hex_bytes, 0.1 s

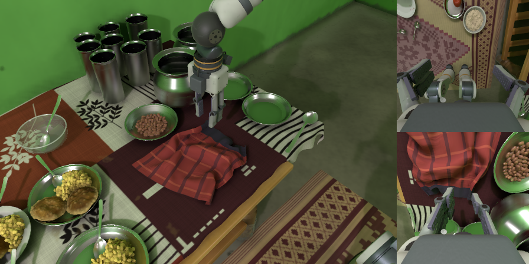R 13 524 568, -1 100 0, -79 0 62, 38. L 212 482 77, 0 100 0, -60 0 80, 120. Camera 612, -1 72 69, 100 2 0

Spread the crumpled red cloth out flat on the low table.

81D6E47947F3803616AE1800800800800800800000
